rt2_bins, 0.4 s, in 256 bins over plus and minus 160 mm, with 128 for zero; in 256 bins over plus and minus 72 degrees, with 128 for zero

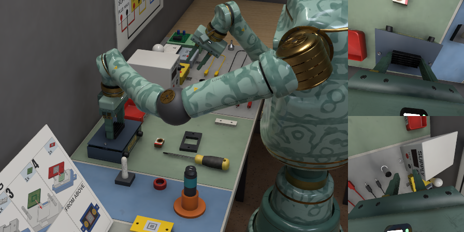R 416 -244 144, 50 0 -87, 87 -2 50, 35. L 571 104 67, 1 0 -100, 3 100 0, 71. Base. Camera 55 1294 900, 23 -82 -52, -96 -27 1

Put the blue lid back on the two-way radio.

0 128 128 128 128 128 128 174 129 130 127 128 128 128 113 128 128 128
